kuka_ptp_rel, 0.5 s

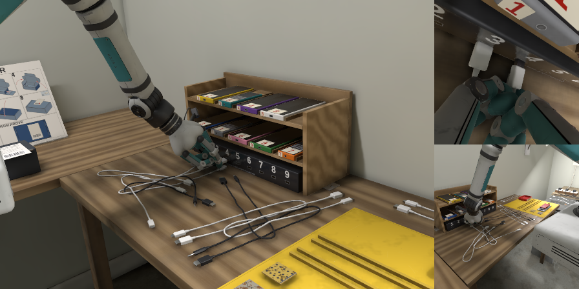R joints -26 47 106 84 -29 45, 664 162 16, 60 -24 -76, -34 -94 2, 2, tips 0 -3 141, -21 7 90, 7 11 148, 11 3 116, 9 -8 115. Torso joints 677. Base. Camera 159 -779 459, 45 82 -34, 86 -50 -7

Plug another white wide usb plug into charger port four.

PTP_REL {A1 -1.49, A2 2.21, A3 -2.65, A4 3.11, A5 -4.39, A6 -4.23}
GRIP(0.5)
SET_thumb({thumb_x 0.0, thumb_y -3.4, thumb_z 1.6})
